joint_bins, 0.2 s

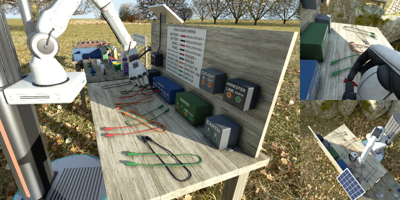R joints -35 34 114 144 -66 17, 573 134 96, 42 -2 -91, -8 -100 -1, 0, tips 24 52 154, 27 77 156, 9 64 88, -15 61 79, -32 60 71. Torso joints 591. Base. Camera 497 -906 495, 7 91 -42, 100 -7 0

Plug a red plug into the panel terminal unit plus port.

117 113 128 137 121 114 0 129 132 126 129 124 126 128 128 128 128 129 128 128 127 129 128 128 128 128
